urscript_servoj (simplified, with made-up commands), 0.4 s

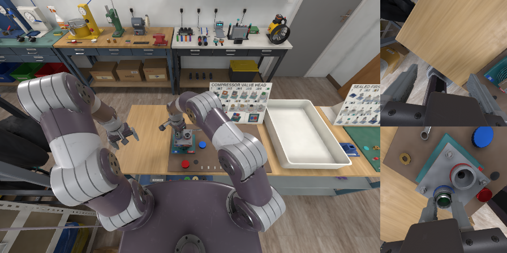R joints -33 45 25 69 0 42 76, 460 74 151, -1 -1 -100, -68 -74 1, 29. L joints 25 14 30 108 0 27 4, 364 332 216, 1 0 -100, 49 -87 0, 94. Torso joints 856. Base. Head 0 55. Camera 16 2 861, 57 0 -82, 0 -100 0
right: servoj([-0.5790, 0.7831, 0.4317, 1.1999, 0.0041, 0.7382, 1.3189])
right: rq_move(176)
left: servoj([0.4398, 0.2478, 0.5191, 1.8893, 0.0021, 0.4723, 0.0730])
left: rq_move(0)
set_torso([0.856])
set_base([0.000, 0.000, 0.0000])
set_head([0.0017, 0.9599])

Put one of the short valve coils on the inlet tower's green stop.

right: servoj([-0.5782, 0.7887, 0.4347, 1.1986, 0.0041, 0.7299, 1.3184])
right: rq_move(186)
set_base([0.000, 0.000, -0.0002])
set_head([0.0001, 0.9601])
